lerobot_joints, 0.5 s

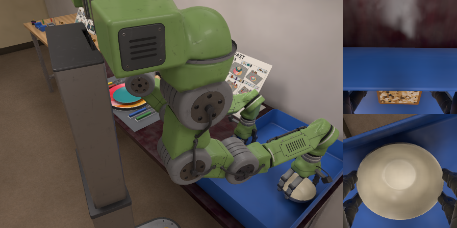R joints 2 -7 57 45 40 -118 -143, 522 -217 48, 0 0 -100, -100 0 0, 113, tips 18 -65 147, 18 64 147, -18 62 147, -18 -64 147. L joints -21 3 24 73 137 124 -9, 479 48 17, 0 0 -100, 97 25 0, 73, tips 18 45 147, 18 -44 147, -18 -43 147, -18 42 147. Torso joints 768. Base. Camera -135 -574 823, 33 73 -60, 91 -41 0
{"right_j1.pos": 2.4, "right_j2.pos": -6.6, "right_j3.pos": 57.0, "right_j4.pos": 45.3, "right_j5.pos": 39.5, "right_j6.pos": -117.7, "right_j7.pos": -142.9, "right_grip.pos": 89, "right_thumb_x.pos": 18.4, "right_thumb_y.pos": -64.8, "right_thumb_z.pos": 147.2, "right_index_x.pos": 18.4, "right_index_y.pos": 63.7, "right_index_z.pos": 146.7, "right_middle_x.pos": -18.4, "right_middle_y.pos": 61.8, "right_middle_z.pos": 146.9, "right_ring_x.pos": -18.4, "right_ring_y.pos": -63.7, "right_ring_z.pos": 146.6, "left_j1.pos": -20.5, "left_j2.pos": 3.1, "left_j3.pos": 23.6, "left_j4.pos": 73.4, "left_j5.pos": 136.6, "left_j6.pos": 124.4, "left_j7.pos": -8.5, "left_grip.pos": 58, "left_thumb_x.pos": 18.4, "left_thumb_y.pos": 45.2, "left_thumb_z.pos": 146.7, "left_index_x.pos": 18.4, "left_index_y.pos": -44.1, "left_index_z.pos": 146.6, "left_middle_x.pos": -18.4, "left_middle_y.pos": -42.8, "left_middle_z.pos": 146.5, "left_ring_x.pos": -18.4, "left_ring_y.pos": 42.5, "left_ring_z.pos": 146.6, "t1.pos": 768.4, "forward.pos": 0.0, "left.pos": 0.0, "turn_left.pos": 0.0}

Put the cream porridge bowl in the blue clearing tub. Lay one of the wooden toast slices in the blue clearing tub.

{"right_j1.pos": 2.4, "right_j2.pos": -6.5, "right_j3.pos": 57.1, "right_j4.pos": 45.2, "right_j5.pos": 39.6, "right_j6.pos": -117.8, "right_j7.pos": -142.8, "right_grip.pos": 99, "right_thumb_x.pos": 18.3, "right_thumb_y.pos": -72.9, "right_thumb_z.pos": 147.0, "right_index_x.pos": 18.4, "right_index_y.pos": 72.0, "right_index_z.pos": 146.4, "right_middle_x.pos": -18.4, "right_middle_y.pos": 70.7, "right_middle_z.pos": 146.9, "right_ring_x.pos": -18.4, "right_ring_y.pos": -72.2, "right_ring_z.pos": 146.4, "left_j1.pos": -20.5, "left_j2.pos": 3.1, "left_j3.pos": 23.5, "left_j4.pos": 73.3, "left_j5.pos": 136.6, "left_j6.pos": 124.3, "left_j7.pos": -8.4, "left_grip.pos": 67, "left_thumb_x.pos": 18.4, "left_thumb_y.pos": 49.8, "left_thumb_z.pos": 146.7, "left_index_x.pos": 18.4, "left_index_y.pos": -50.5, "left_index_z.pos": 146.7, "left_middle_x.pos": -18.4, "left_middle_y.pos": -26.6, "left_middle_z.pos": 145.2, "left_ring_x.pos": -18.4, "left_ring_y.pos": 26.2, "left_ring_z.pos": 145.2, "t1.pos": 768.3, "forward.pos": 0.0, "left.pos": -0.1, "turn_left.pos": 0.0}
